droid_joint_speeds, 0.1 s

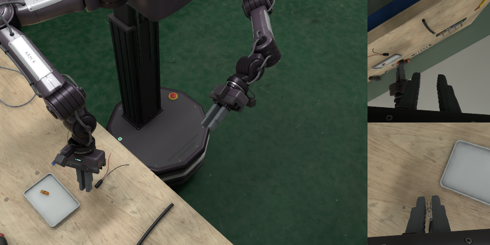R joints 93 114 -108 113 -58 -25 -31, 331 -587 78, 28 -32 -90, -89 -43 -12, 9. L joints 38 7 -50 86 -47 -9 1, 472 -236 165, 9 -94 -33, 83 -12 55, 24. Torso joints 767. Camera 854 -784 1142, -37 42 -83, 72 69 3

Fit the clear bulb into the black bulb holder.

[0.09, -0.39, 0.18, 0.00, -0.43, 0.58, 0.70, 0.95, -0.33, -0.22, -0.10, 0.22, 0.42, -0.63, 0.37, 0.78, -0.001]
